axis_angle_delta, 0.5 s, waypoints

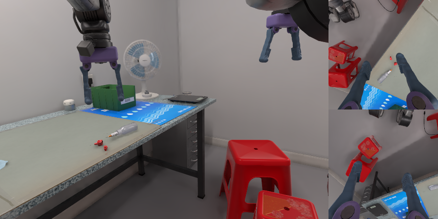R 445 4 255, 0 0 -100, 0 100 0, 100. L 412 537 184, -2 0 -100, -8 100 0, 64. Camera -107 471 272, 95 -16 -25, -18 -98 -5

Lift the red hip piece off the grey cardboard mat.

right position: 0.0 0.0 0.0; rotation: 0.17 0.98 0.10 0.1
left position: 8.7 3.0 -9.6; rotation: 0.01 -0.04 1.00 5.1; gripper: 2.9
